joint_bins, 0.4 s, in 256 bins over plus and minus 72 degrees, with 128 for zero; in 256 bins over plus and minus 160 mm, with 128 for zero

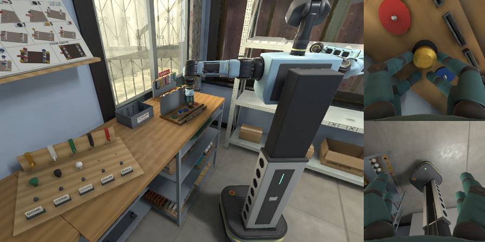R joints 121 84 -110 132 -80 96 1, 347 -300 271, 0 0 -100, -68 -73 0, 112, tips 19 -66 131, 19 66 131, -19 66 131, -19 -66 131. L joints 77 73 -103 78 -89 65 -161, 452 488 55, 0 0 -100, -98 -22 0, 34, tips 18 25 131, 19 -25 131, -19 -12 128, -19 11 128. Torso joints 828. Base. Camera -832 570 676, 85 -2 -52, -2 -100 0

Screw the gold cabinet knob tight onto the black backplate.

128 128 128 128 128 128 128 255 128 128 128 128 128 128 128 128 128 128 128 128 133 131 122 135 127 127 217 94 129 129 128 128 127 128 128 118 131 128 139 131 127 128 128 128
